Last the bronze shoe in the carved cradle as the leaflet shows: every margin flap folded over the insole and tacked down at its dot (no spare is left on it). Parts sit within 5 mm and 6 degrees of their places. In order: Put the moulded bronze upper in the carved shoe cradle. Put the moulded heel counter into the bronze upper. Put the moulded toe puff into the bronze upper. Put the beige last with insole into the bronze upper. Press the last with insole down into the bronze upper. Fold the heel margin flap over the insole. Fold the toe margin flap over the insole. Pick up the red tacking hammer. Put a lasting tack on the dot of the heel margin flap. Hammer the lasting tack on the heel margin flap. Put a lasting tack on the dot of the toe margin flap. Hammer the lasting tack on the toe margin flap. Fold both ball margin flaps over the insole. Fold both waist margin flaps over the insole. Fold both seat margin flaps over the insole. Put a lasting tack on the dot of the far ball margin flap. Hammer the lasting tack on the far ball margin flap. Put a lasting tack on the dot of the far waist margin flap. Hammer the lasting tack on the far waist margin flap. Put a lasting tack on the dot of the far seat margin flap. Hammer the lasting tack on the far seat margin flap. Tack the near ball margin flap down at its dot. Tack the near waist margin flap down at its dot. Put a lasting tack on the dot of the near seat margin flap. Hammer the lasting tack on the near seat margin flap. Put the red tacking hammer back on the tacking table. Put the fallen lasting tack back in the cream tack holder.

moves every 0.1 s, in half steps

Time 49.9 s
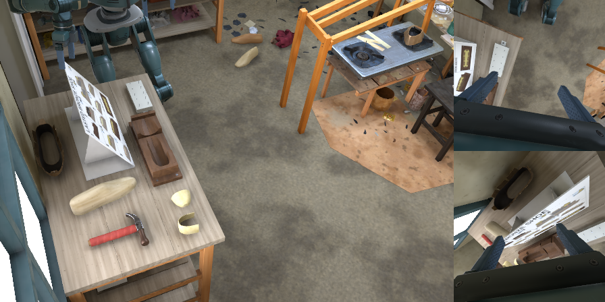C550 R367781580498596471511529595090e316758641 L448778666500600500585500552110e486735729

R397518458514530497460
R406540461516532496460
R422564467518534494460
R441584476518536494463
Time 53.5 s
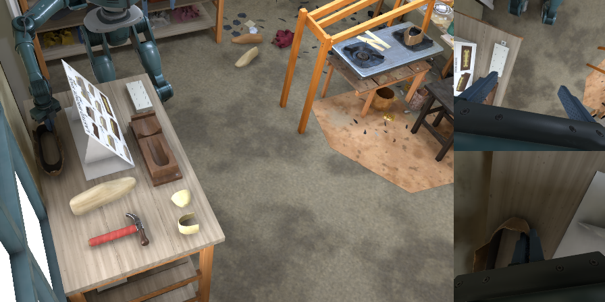C550 R340859568499600498561502579003e313787637 L448778666500600500585500552110e485735729

hold
hold
hold
R500492500502498500500 L507506505498490502485
R500480500 L517512510498476504500
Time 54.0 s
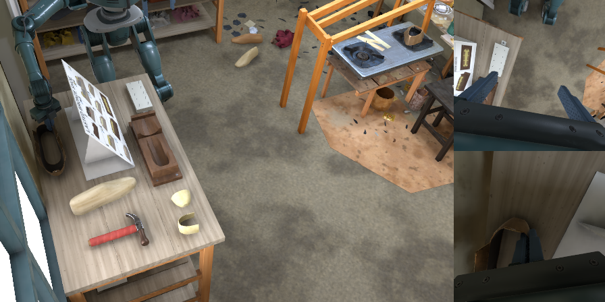C550 R340858568498600499561502579003e313787637 L448778666500600500584500555109e486735730

R502456500 L528518517497460506500
R500434498500500498500 L534526523495450507500
R500410498 L539528524495446509500e537502549
R500396498500500500500 L541528524495444509500e533502551
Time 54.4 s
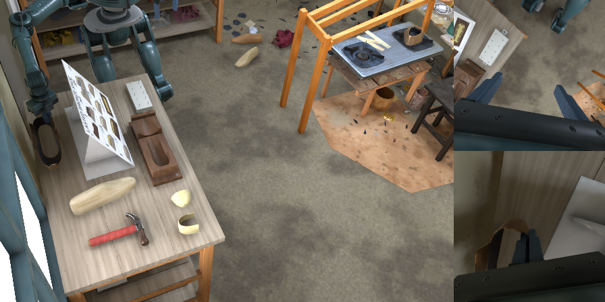C550 R340844568500600499561501580003e312782638 L456784670495600496559506580095e494736738

R500390498 L541528524495442509500e531506551
R500394500 L541530524495442509500e531512551
R500416500 L541528524495444509500e527512552
R500444498 L541528524497444508500e525512552
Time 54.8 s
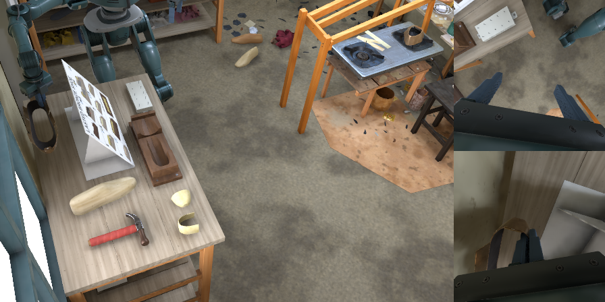C550 R340822568499600499561501580003e313774638 L465790676492599488519513597095e501738750

R500472498 L543528524497444508500e523514552
L543528524495444509500e521514552
R500500500498502500500 L541528524495442509500e519516552
L543528524495442509500e515516551
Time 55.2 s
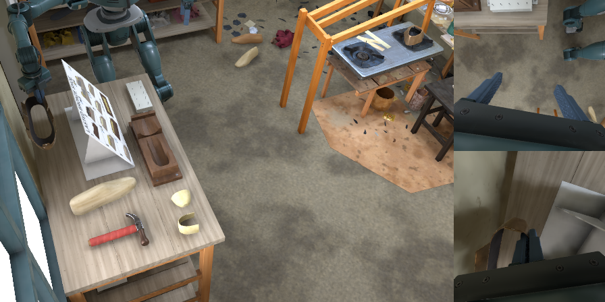C550 R340819568499600499561501579003e313772638 L474797681492598481474516595095e505742761

L543528524495444509500
L543528526495444509500
L543528526495442509500e520538544
L543528526495442509500e522546544
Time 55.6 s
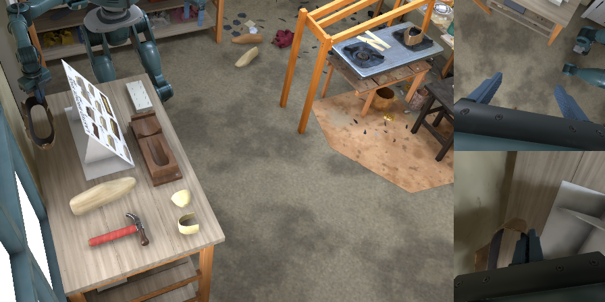C550 R340819568499600499561501579003e313773638 L483803687495596474435517574095e509748772

L545530524497444508500e520548538
L545530526497444508500
L543528526495444509500e512546539
L543528526495442509500e512550537
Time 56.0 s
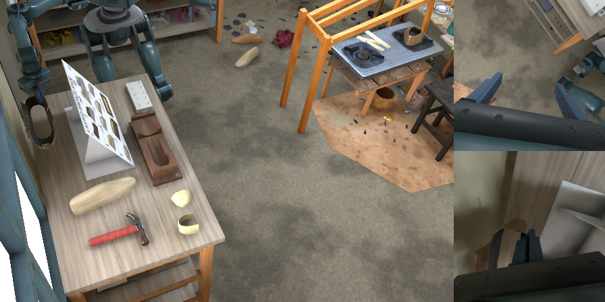C550 R340819568499600499561501579003e313773638 L492809693501595470409513539095e513758781

L545530526495442509500e506540536
L545530526495444509500e503542534
L543528526495444509500e501540532
L545528528495442509500e499536530
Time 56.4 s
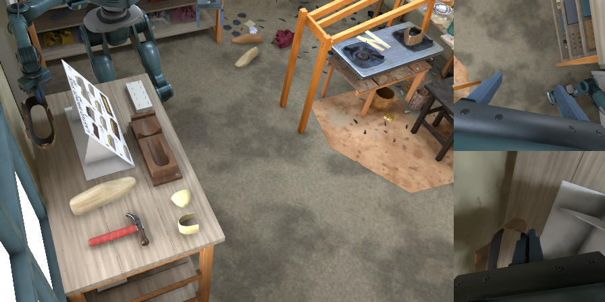C550 R340819568499600499561502579003e313773638 L502816699508594468400507496095e514768789

L543528528495444509500
L541528526497446508500
L532522521497458506500
L521514514496470504500
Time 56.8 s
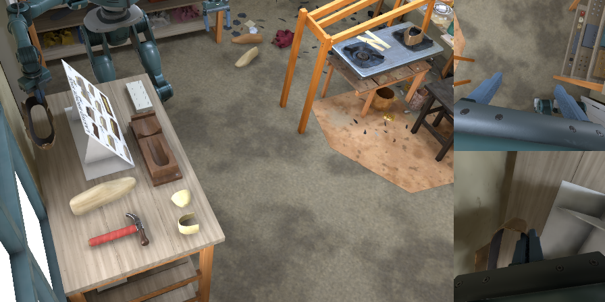C550 R340819568499600499561502579003e313772638 L511822704515594469409501458095e513774795

L511508507
L504502502500496500500
L500500500
hold
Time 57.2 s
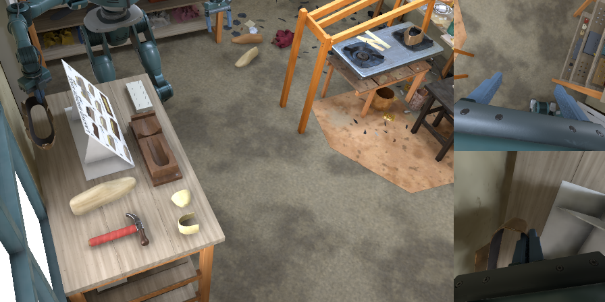C550 R340819568499600499561502579003e313772638 L512823705516594470412500452095e513775796

R500496500498498500500
R500476498494496499500
R502452496489494495500
R503420494483488492500
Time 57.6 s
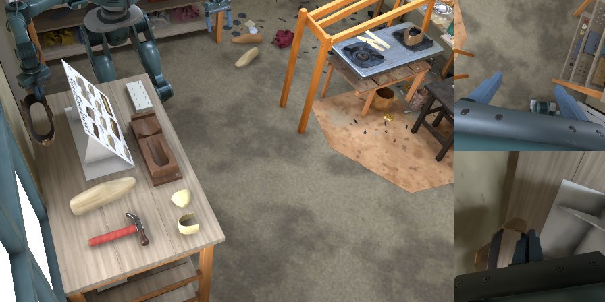C550 R340813568501600495559504581003e311771639 L512823705516594470412500452095e513775796

R503396494477484490500
R504386496475482488500
R506386495477482488500
R510386497477480488500
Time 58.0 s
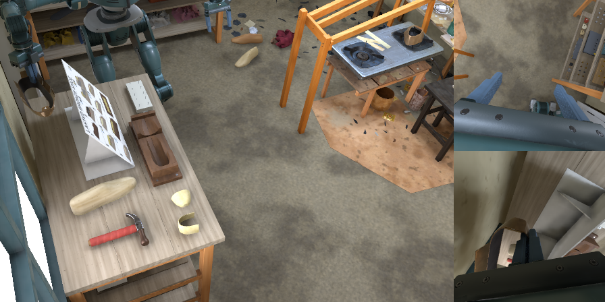C550 R341789567511597478549514586003e308765642 L512823705516594470412500452095e513775796

R516386500477478486500
R519388504479476486500
R525390510479472486500
R536396519481466488500e515460509
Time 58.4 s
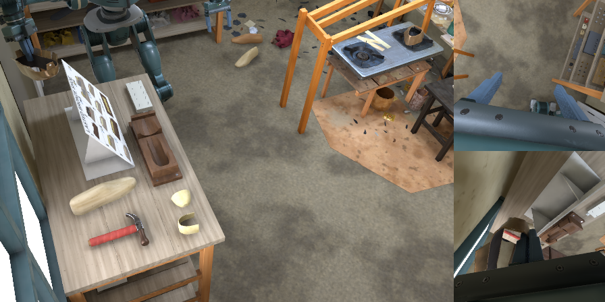C550 R345764568526590465533525591003e309758644 L512823705516594470412500452095e513775796

R545406528483462490500
R556424539487456491500
R567444548491450495500
R574468555494448499500
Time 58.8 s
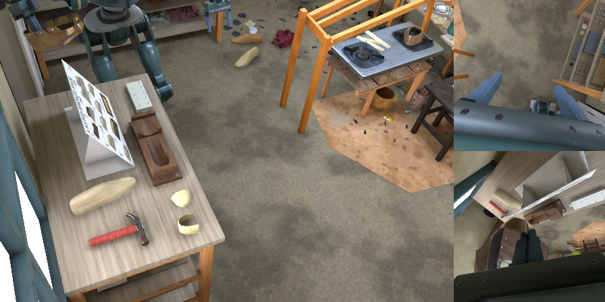C550 R357747576543585469503533594003e313751645 L512823705516594470412500452095e513775796

R576486559494448503500
R576502561495448507500
R577514563497448508500
R577522563495446511500
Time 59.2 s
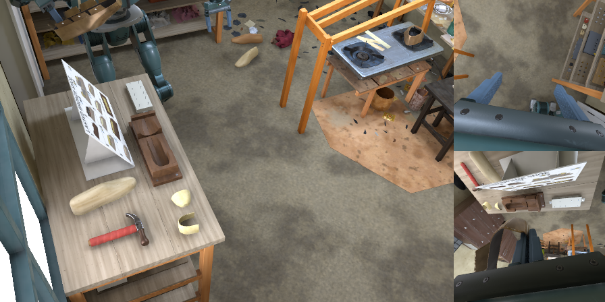C550 R374746590549586484465536586003e317751643 L512823705516594470412500452095e513775796

R577530563495446511500
R574534561493446511500
R572536557493446513500e529502491
R568538556491448513500
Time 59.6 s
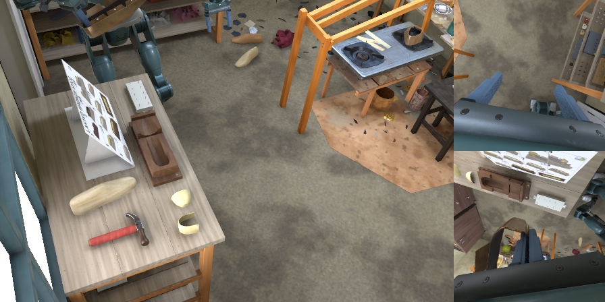C550 R391754603544590499429535561003e323752641 L512823705516594470412500452095e513775796

R566538554491448511500
R563538550491446511500
R561540546489446511500
R559542544489446509500
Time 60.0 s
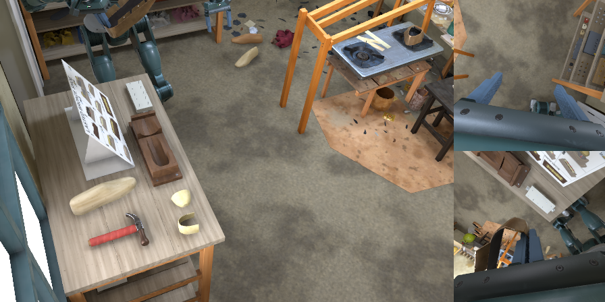C550 R406763614533594507408531524003e332753638 L512823705516594470412500452095e513775796

R556540541491446507500
R552538537491448507500
R550540535489448507500
R550540535489448507500
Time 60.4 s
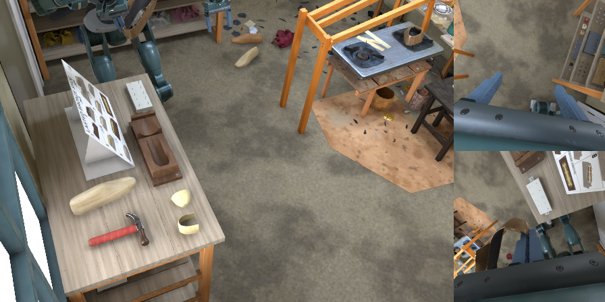C550 R418772623523597511405525482003e342755637 L512823705516594470412500452095e513775796

R552540533488448505500
R549542531490446505500
R547540531492446505500
R547540530492448505500
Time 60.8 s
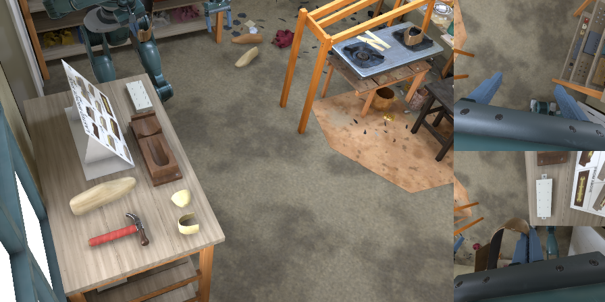C550 R429781630514598511420518443003e354758637 L512823705516594470412500452095e513775796

R547540530492448505500
R545538530494448505500
R543536528496448504500e547506511
R539536526496448504500e544494516
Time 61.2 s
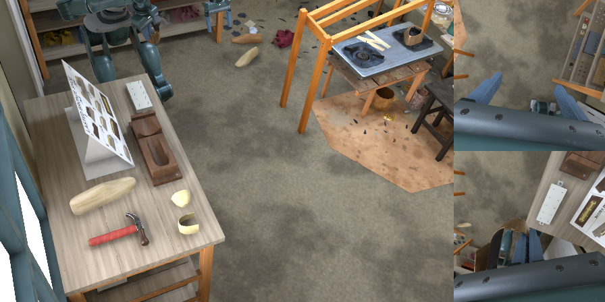C550 R439790636506599510448511415003e365760638 L512823705516594470412500452095e513775796

R537536527496448502500e542494516
R537534527496450502500
R535534527498450502500
R533532525498448502500
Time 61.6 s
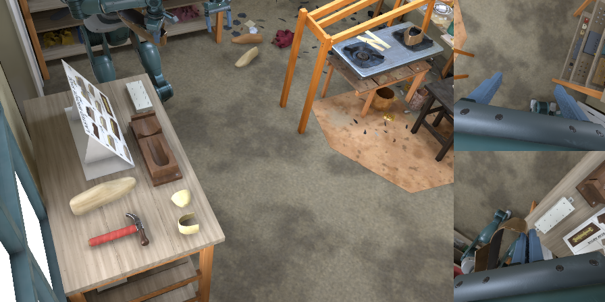C550 R447798642499600508485508401003e375761642 L512823705516594470412500452095e513775796

R530530523498448500500
R527530526498448500500
R525530526498446500500
R525528526498446498500
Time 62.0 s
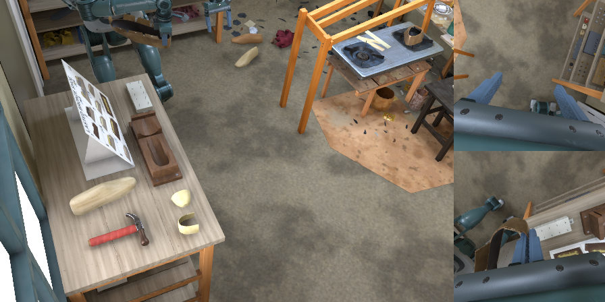C550 R453804648496600505526506404003e382764645 L512823705516594470412500452095e513775796

R522528524500446498500
R520528524502446498500
R521526526502446498500
R519526526502446498500
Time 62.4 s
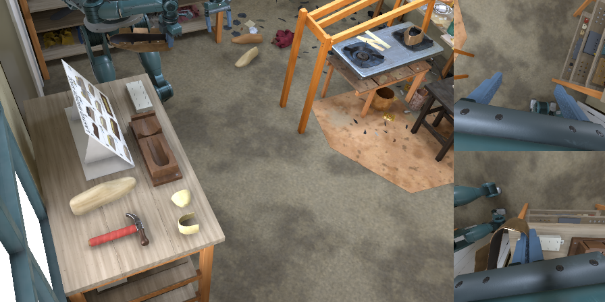C550 R458811653496600504563505423003e387768647 L512823705516594470412500452095e513775796

R518524524502448498500
R514520519502458498500
R509514513502470498500
R505506508
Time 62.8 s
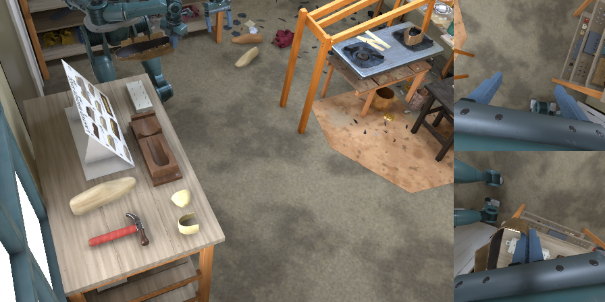C550 R462815658497600503585504447003e389771648 L512823705516594470412500452095e513775796

R500500502500496500500
hold
hold
hold
B500501499
